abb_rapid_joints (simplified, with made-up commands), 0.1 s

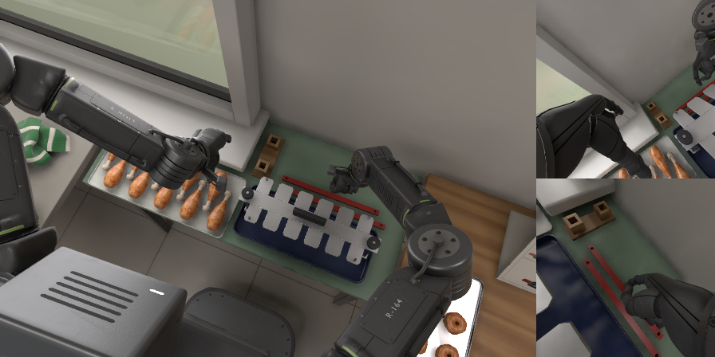R joints 80 28 -119 67 106 -52 22, 516 -159 842, -62 0 -78, 76 26 -60, 0, tips 27 65 80, 24 92 102, 5 34 54, -9 32 50, -19 32 46. L joints 123 34 -133 136 53 -63 113, 433 109 1051, -1 -1 -100, -100 -2 1, 61, tips 13 11 103, 13 -89 104, 5 -37 63, -8 -33 55, -18 -33 50. Torso joints 801. Base. Camera 159 -131 1839, 32 15 -93, 38 -92 -2
T_ROB_R: MoveAbsJ [80.4,27.6,-119.2,67.1,105.8,-52.1,22.3], v10, fine, tool0;
T_ROB_R: g_MoveTo 0.0;
T_ROB_R: Set_thumb [27.2,65.1,79.5];
T_ROB_R: Set_index [24.2,92.2,101.9];
T_ROB_R: Set_middle [4.8,33.7,53.6];
T_ROB_R: Set_ring [-8.7,31.9,49.5];
T_ROB_R: Set_little [-18.8,31.7,46.0];
T_ROB_L: MoveAbsJ [123.4,34.2,-132.5,135.7,53.3,-63.0,113.0], v10, fine, tool0;
T_ROB_L: g_MoveTo 60.8;
T_ROB_L: Set_thumb [12.7,10.7,103.2];
T_ROB_L: Set_index [12.6,-88.6,103.6];
T_ROB_L: Set_middle [5.1,-36.8,62.6];
T_ROB_L: Set_ring [-8.2,-33.4,55.3];
T_ROB_L: Set_little [-18.2,-32.7,50.1];
Set_torso [801.0];
Set_base [0.0,0.0,0.0];

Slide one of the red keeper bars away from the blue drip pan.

T_ROB_R: MoveAbsJ [79.3,27.7,-119.5,67.0,105.3,-50.9,22.3], v50, fine, tool0;
T_ROB_R: Set_thumb [27.1,65.1,79.5];
T_ROB_R: Set_index [23.7,92.4,102.0];
T_ROB_R: Set_middle [5.0,33.9,54.2];
T_ROB_R: Set_ring [-8.7,32.0,49.3];
T_ROB_R: Set_little [-18.7,31.7,45.9];
T_ROB_L: Set_thumb [12.9,10.2,103.3];
T_ROB_L: Set_index [12.6,-88.7,103.5];
T_ROB_L: Set_middle [5.1,-36.8,62.5];
T_ROB_L: Set_ring [-8.3,-33.6,54.7];
T_ROB_L: Set_little [-18.1,-32.8,49.6];
